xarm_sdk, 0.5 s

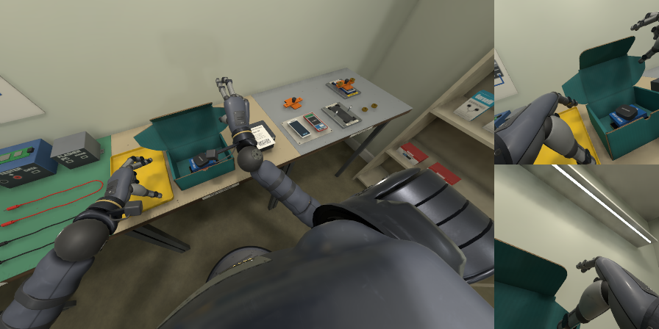R 563 -176 241, 96 0 -28, 27 -24 93, 96, tips 15 -12 123, 23 106 124, 6 106 125, -10 40 66, -21 39 60. L 470 110 125, 38 -44 -82, -90 4 -44, 96, tips 15 12 123, 24 -102 126, 6 -106 125, -10 -40 66, -21 -40 59. Base. Camera 113 -33 568, 49 -26 -83, -47 -89 0
right.set_servo_cartesian([563.1, -175.7, 241.0, 106.8, -13.3, 86.2])
right.set_gripper_position(850)
right.move_thumb(15.4, -12.0, 123.1)
right.move_index(23.5, 106.2, 124.1)
right.move_middle(6.1, 106.3, 125.3)
right.move_ring(-10.1, 39.9, 66.3)
right.move_little(-21.1, 38.7, 60.0)
left.set_servo_cartesian([470.0, 109.7, 124.5, -151.6, -22.0, -104.3])
left.set_gripper_position(850)
left.move_thumb(14.9, 12.2, 123.0)
left.move_index(23.6, -101.8, 125.6)
left.move_middle(6.3, -106.2, 124.9)
left.move_ring(-9.8, -40.2, 65.9)
left.move_little(-21.0, -39.6, 59.1)
base.move(0.0, 0.0, 0.0)

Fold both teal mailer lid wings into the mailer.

right.set_servo_cartesian([563.6, -221.2, 227.9, 116.7, -43.8, 85.6])
right.move_thumb(15.3, -12.2, 123.4)
right.move_index(23.5, 105.4, 124.0)
right.move_middle(5.4, 106.3, 125.3)
right.move_ring(-10.2, 40.2, 66.6)
right.move_little(-21.4, 38.9, 60.7)
left.set_servo_cartesian([505.2, 120.4, 143.7, -147.2, -48.8, -89.3])
left.move_thumb(15.0, 12.2, 122.9)
left.move_index(24.1, -106.0, 124.0)
left.move_middle(6.3, -106.4, 124.9)
left.move_ring(-9.9, -40.1, 65.8)
left.move_little(-20.8, -39.6, 59.3)
base.move(-0.1, 0.0, 0.0)
